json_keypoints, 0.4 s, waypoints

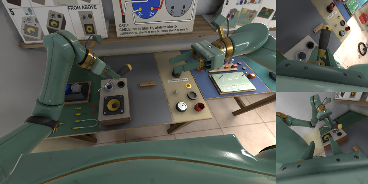R 373 -155 340, -3 94 -34, 95 -7 -29, 50. L 437 70 235, 11 -58 -81, -78 -55 29, 26. Base. Head -5 59. Camera 126 -6 596, 51 -4 -86, -9 -100 0
{"right": {"points": [377.0, -267.4, 381.7, 340.0, -152.2, 350.4, 406.7, -157.4, 330.3]}, "left": {"points": [424.2, 139.9, 331.4, 419.1, 57.6, 241.2, 454.9, 82.7, 228.0]}, "base": [0.0, 0.0, 0.000], "head": [-0.085, 1.036]}

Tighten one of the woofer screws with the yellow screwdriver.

{"right": {"points": [376.9, -267.4, 381.7, 340.0, -152.2, 350.4, 406.6, -157.4, 330.3]}, "left": {"points": [404.3, 64.2, 373.7, 372.6, -18.2, 291.8, 392.0, -16.7, 285.4]}, "base": [0.1, 0.2, 0.000]}
